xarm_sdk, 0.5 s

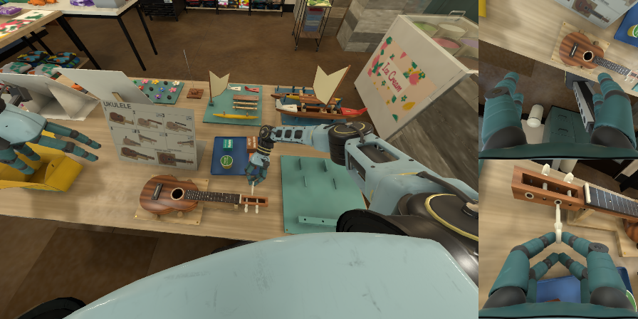R 395 -151 833, -53 46 -71, 32 88 34, 3, tips 18 -9 131, 19 10 131, -19 6 130, -19 -6 130. L 423 331 1182, 0 0 -100, 0 -100 0, 112, tips 19 66 131, 19 -66 131, -19 -66 131, -19 66 131. Base. Head -15 58. Camera 121 -17 1495, 51 -14 -85, -26 -97 0
right.set_servo_cartesian([395.3, -151.4, 833.3, 154.6, -38.1, 176.2])
right.set_gripper_position(25)
right.move_thumb(18.4, -9.1, 130.9)
right.move_index(18.6, 10.4, 131.1)
right.move_middle(-18.6, 6.2, 129.9)
right.move_ring(-18.6, -5.9, 130.1)
left.set_servo_cartesian([423.4, 330.9, 1182.3, -180.0, 0.1, 0.0])
left.set_gripper_position(850)
left.move_thumb(18.6, 66.1, 131.0)
left.move_index(18.6, -66.1, 131.0)
left.move_middle(-18.6, -66.1, 131.0)
left.move_ring(-18.6, 66.1, 131.0)
base.move(0.0, 0.0, 0.0)
head.move(-14.9, 57.9)

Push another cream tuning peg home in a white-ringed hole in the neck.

right.set_servo_cartesian([374.8, -144.5, 832.0, 154.6, -38.1, 175.7])
right.set_gripper_position(0)
right.move_thumb(18.4, -2.1, 127.8)
right.move_index(18.6, -0.4, 126.6)
right.move_middle(-18.6, -0.9, 126.3)
right.move_ring(-18.6, 1.4, 126.6)
left.set_servo_cartesian([423.4, 330.9, 1182.3, -179.9, 0.2, 0.0])
head.move(-14.8, 57.8)
